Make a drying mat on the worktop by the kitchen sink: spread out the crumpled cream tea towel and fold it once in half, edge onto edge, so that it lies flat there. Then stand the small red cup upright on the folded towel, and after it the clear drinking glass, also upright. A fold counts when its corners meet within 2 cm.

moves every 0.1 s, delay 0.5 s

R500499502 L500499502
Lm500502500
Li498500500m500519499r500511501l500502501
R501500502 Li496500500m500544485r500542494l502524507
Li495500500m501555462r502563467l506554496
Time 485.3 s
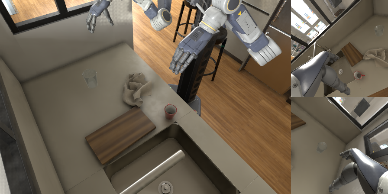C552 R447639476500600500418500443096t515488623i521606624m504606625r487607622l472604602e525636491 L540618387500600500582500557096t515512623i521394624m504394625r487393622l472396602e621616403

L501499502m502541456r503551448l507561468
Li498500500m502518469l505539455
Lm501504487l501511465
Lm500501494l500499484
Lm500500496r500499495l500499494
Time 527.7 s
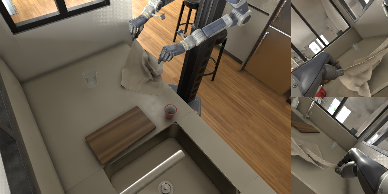C552 R486668497470591471435458436000t515539625i517552626m506545563r490543556l478542551e567645587 L523669446452584475575554538000t514460626i517448626m507455563r489457556l478458551e629638512

R506473504507502492500 L507474503506499490500e476522424
R507476504506502493500 L508477506505499492500
R509476506506502494500 L509478507504500492500
R510478507505501495500 L510479508503500494500
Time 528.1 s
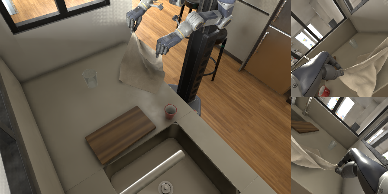C552 R485655497479596481429472436000t515539625i517552626m506545563r490543556l478542551e552654575 L521655445474595486584530545000t514460626i517449626m507455563r489457556l478458551e609650501

R510481508504500496500 L510481509503500496500
R509482508e488496469 L508482510503501497500
R505485505e506496466 L502483508502501500500e483482453
R503490502500500500500e519495469 L500488506501501501500e496476448
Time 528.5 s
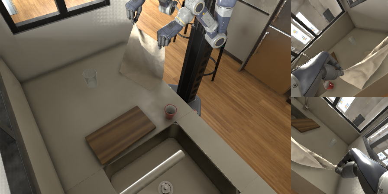C552 R488643499490599491424486436000t515540625i517552626m506545563r490543556l478542551e535656560 L525643446488599493586514549000t514461626i517449626m507455563r489457556l478458551e600656466

R504497502501501499500e527495474 L505498502500500498500e508471447
R505499503e527494477 L508502501501500497500e510474459
R504497503e523493479 L506500501501500498500e504483476
R503497503501500500500e520492479 L503497503501500499500e499489486
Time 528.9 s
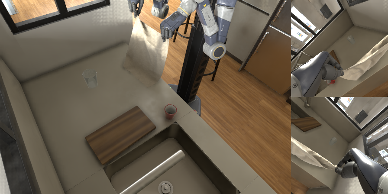C552 R492634502494600495424492436000t515540625i517552626m506545563r490543556l478542551e530655547 L528635449493600496587508549000t514461626i517449626m507455563r489457556l478458551e591650445

R503499504501500499500e518492483 L502497504e498492491
R502500504501500499500e511495491 Le498495495
Re503498497
hold
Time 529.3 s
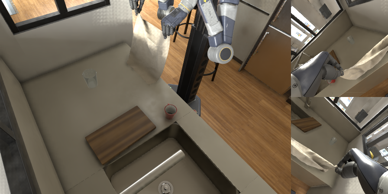C552 R493633502495600496423494436000t515540625i517552626m506545563r490543556l478542551e541652536 L530634450495600497587506549000t514461626i517449626m507455563r489457556l478458551e594640427

hold
hold
hold
L501498502
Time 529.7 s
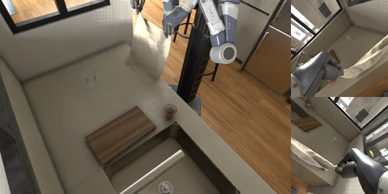C552 R494632503496600497423495436000t515540625i517552626m506545563r490543556l478542551e546650532 L531633450495600497587505549000t514461626i517449626m507455563r489457556l478458551e593638425

R501500502 L501498503
hold
hold
hold
R501499501 L501500501
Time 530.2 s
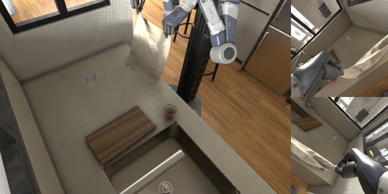C552 R494632503496600497423495436000t515540625i517552626m506545563r490543556l478542551e546650532 L531633450495600497587505549000t514461626i517449626m507455563r489457556l478458551e593638425

hold
hold
hold
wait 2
R502506503 L502506502
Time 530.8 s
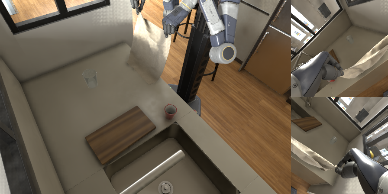C552 R494632503496600497423495436000t515540625i517552626m506545563r490543556l478542551e546650532 L531633451495600497587505549000t514461626i517449626m507455563r489457556l478458551e593638425

R504514504499500500500 L504514503499500500500
R505521505499500501500 L505521504499500501500
R505525506499500502500 L506524505499500502500
R505527506498500502500 L506526505499500502500
R504529505498500502500 L504528505499500502500e544489500
R504531504498500501500e472484580 L504531504499500502500e539473480
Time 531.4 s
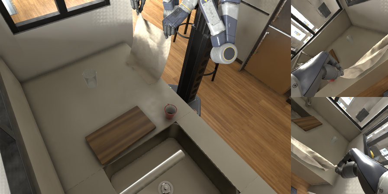C552 R495635504496600497423495436000t515540625i517552626m506545563r490543556l478542551e546653539 L531636451495600497587506549000t514461626i517449626m507455563r489457556l478458551e597640427

R504534504498500501500e485478566 L506534503499500502500e534470478
R504540503498500502500e490474560 L506541502499500502500
R504546503497499503500 L505547502499500503500
R503547503497499503500 L504547502499500503500e511480486
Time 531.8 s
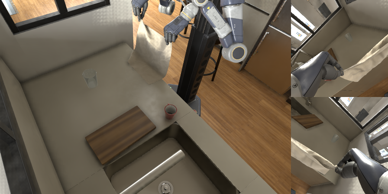C552 R496647506493600495423491436000t515540625i517552626m506545563r490543556l478542551e536655575 L533647452492600495587509549000t514461626i517449626m507455563r489457556l478458551e616642434

R501543503497499502500 L502543502498501503500e497483482
R500530501498499502500 L501531501e483482475
R500518500 L501518501500500501500e460472460
R500511500499500501500 L499508499500500501500e446467458
